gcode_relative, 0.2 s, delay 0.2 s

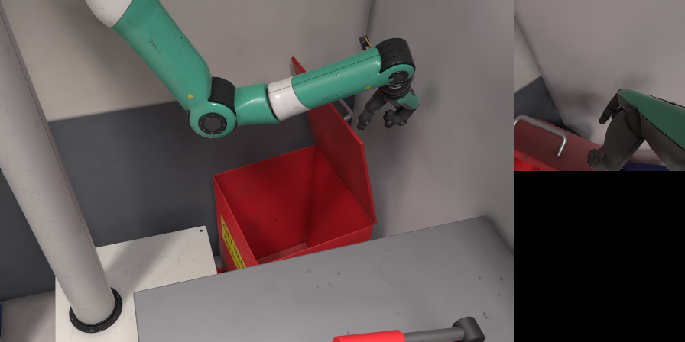R 659 -43 912, -29 23 -93, 95 13 -27, 38, tips 21 17 153, 22 98 155, 9 54 93. Camera 140 -901 1765, 17 66 -73, 97 -25 0

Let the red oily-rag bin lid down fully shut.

G91 G1 X-42.3 Y-5.7 Z-15.7 A0.5 B-4.6 C0.0 S37.9
